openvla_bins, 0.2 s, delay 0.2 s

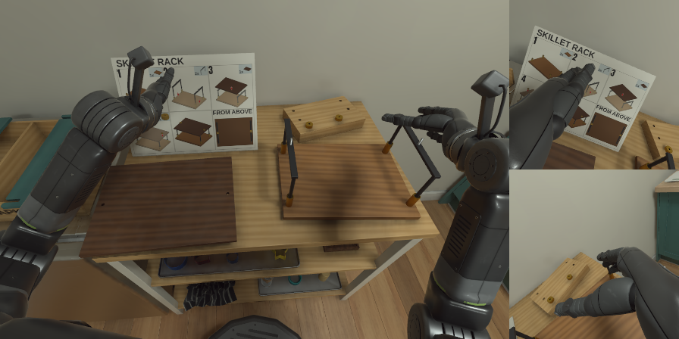R 309 -92 509, -47 -15 87, 81 -45 37, 93, tips 47 8 125, 22 116 120, 4 115 124, -13 110 121, -28 105 102. L -141 -148 560, 67 0 74, 58 63 -52, 29, tips 56 -104 74, 27 -143 97, 5 -154 102, -17 -142 102, -40 -121 88. Base. Head 10 50. Camera 1118, 0 -64 -77

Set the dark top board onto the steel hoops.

128 128 128 128 128 128 71 122 132 126 128 128 128 129 130 126 128 129 128 126 130 126 128 128 128 128 128 128 80 128 128 128 128 128 128 128 128 128 128 128 128 128 128 128 128 128 128 128 128
